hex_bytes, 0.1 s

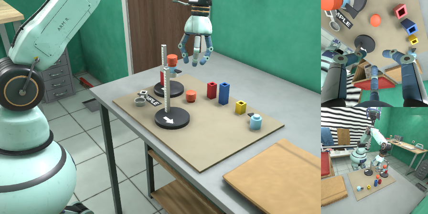R 101 443 1034, -11 96 -24, 83 -4 -56, 45, tips 0 -30 147, 26 15 146, -26 15 147. Base. Camera 639, -2 52 86, 100 3 0

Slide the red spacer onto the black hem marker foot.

8C97B18206D780F8D3ADC800800800800800800800800800800800800
